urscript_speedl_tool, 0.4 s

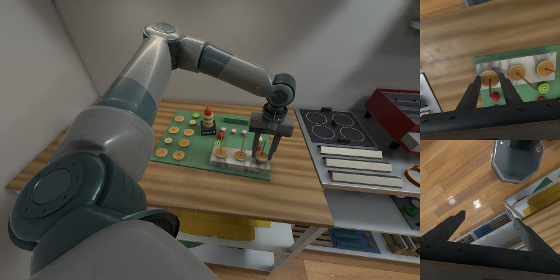R 463 341 19, 0 100 0, -68 0 73, 128. L 188 503 441, 0 100 -1, -98 0 21, 47. Base. Head 47 44. Camera 579, 0 70 72, 100 0 0

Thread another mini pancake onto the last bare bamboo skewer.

speedl(in_tool([0.000, 0.000, 0.000, 0.00, 0.00, 0.00]), a=5) # right
rq_move(0) # right
speedl(in_tool([-0.002, 0.002, 0.022, -0.01, -0.01, 0.00]), a=5) # left
rq_move(138) # left
set_base([0.000, 0.000, 0.000])
set_head([0.00, 0.00])
